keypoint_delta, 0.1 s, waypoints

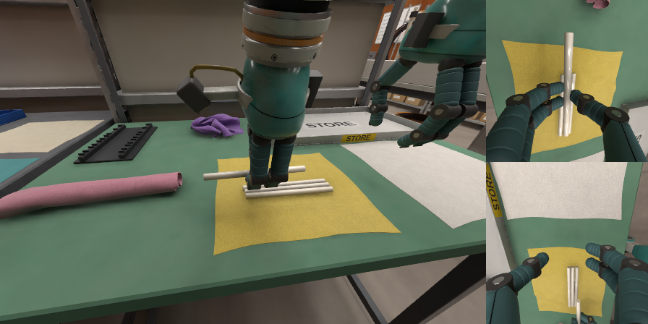R 234 93 258, -2 100 9, 16 9 -98, 50, tips 0 -34 145, 12 33 147, -12 34 147. L 21 139 206, -5 96 29, -13 -30 95, 5, tips 0 12 145, 12 -11 146, -12 -10 147. Base. Head -9 31. Camera 202, 0 52 85, 100 0 0

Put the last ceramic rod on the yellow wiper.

R499500501t500500500i500500500m500499500 L552525498503501496502498505t500490495i500506497m500510496 B500500500 E500498
